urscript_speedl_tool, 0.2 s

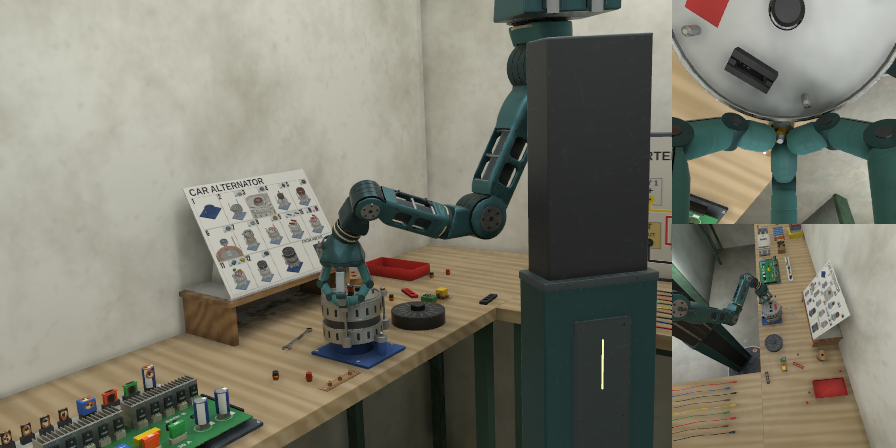R -6 421 1347, -1 100 0, 78 0 -62, 5, tips 0 -16 136, 10 6 136, -4 3 136. Base. Camera 552, -1 18 98, 100 6 0

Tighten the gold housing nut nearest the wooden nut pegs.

speedl(in_tool([-0.003, -0.005, 0.000, -0.01, -0.01, 0.92]), a=5)
rq_move(226)
set_thumb([0.000, 0.000, 0.000])
set_index([0.000, 0.000, 0.000])
set_middle([0.000, 0.000, 0.000])
set_base([0.000, 0.000, 0.00])
